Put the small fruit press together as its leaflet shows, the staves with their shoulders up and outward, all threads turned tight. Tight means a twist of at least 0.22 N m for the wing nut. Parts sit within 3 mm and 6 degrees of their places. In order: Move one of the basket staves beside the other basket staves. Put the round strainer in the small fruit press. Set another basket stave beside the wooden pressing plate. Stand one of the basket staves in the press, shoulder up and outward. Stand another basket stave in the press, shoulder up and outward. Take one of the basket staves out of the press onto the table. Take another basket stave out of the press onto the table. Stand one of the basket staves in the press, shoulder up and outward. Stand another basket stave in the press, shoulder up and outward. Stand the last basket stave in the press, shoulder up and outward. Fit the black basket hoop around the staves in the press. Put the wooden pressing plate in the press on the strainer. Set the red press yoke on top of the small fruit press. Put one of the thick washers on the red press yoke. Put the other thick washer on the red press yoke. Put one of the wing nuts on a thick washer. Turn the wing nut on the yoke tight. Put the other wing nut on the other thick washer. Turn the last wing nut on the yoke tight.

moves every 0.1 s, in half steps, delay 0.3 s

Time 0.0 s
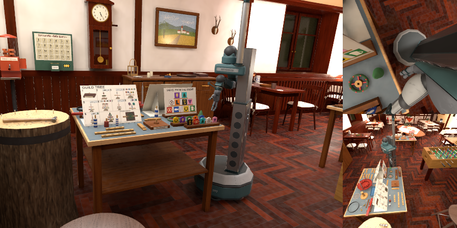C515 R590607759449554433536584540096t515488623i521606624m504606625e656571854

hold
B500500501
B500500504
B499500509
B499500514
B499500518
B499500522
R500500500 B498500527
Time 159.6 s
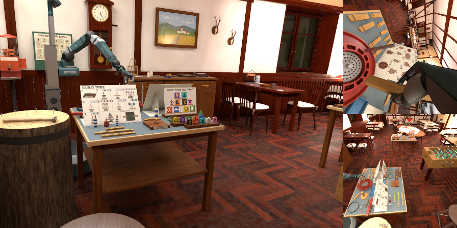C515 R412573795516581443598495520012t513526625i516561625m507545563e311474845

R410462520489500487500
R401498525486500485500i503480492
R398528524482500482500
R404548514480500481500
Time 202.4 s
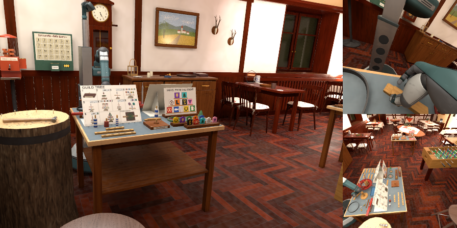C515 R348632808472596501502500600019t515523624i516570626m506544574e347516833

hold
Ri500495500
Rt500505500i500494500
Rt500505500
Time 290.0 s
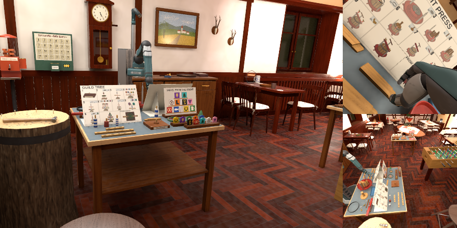C515 R463625817490599495546500411019t515523625i515571626m506543574e439493879

R500502500
R500518500
R500534500
R500540500500498500500
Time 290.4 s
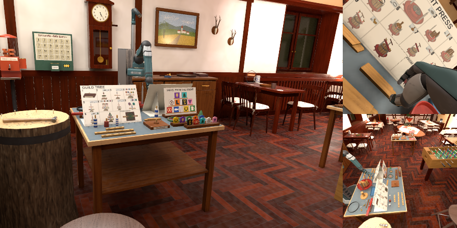C515 R463625817490599495546500411019t515523625i515571626m506543574e439493879

R499536498498498501500
R500522500
hold
hold
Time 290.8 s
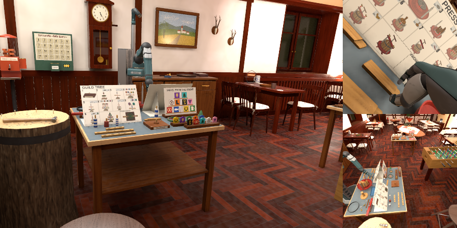C515 R463632817490599495547500412019t515523625i515571626m506543574e440499877

Rt500506500i500495500
hold
R501502502i500494500
Rt500505500i500494500
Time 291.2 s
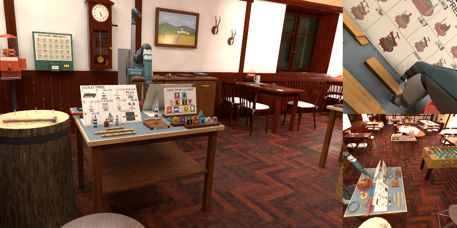C515 R463633817490599494547500412019t515523624i515571625m506543574e440500876

Rt500505500i500494500
R500502500t500501499i500496499
R498502501t501502499i501496499m500500499
R498494501m500500498
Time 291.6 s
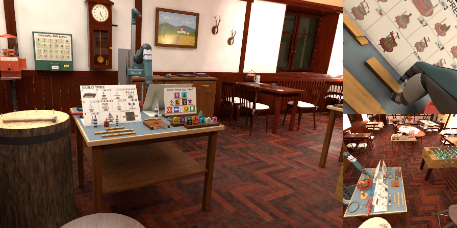C515 R463633817490599494547500412012t515528625i515567626m506543574e440500876

R501484502m500500497
R505468502502500499500t500503499i500497499
R510456506
R515450508501500497500
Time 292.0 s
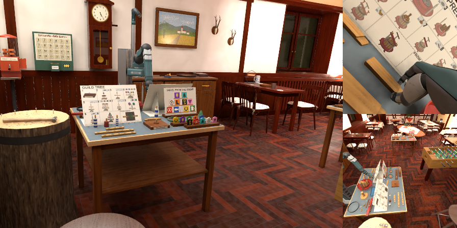C515 R463632817490599494547500412012t515528624i515566626m506543573e440498877

R521450510501500497500
R529452513503500496500
R532454515503500496500
R536460518504500496500
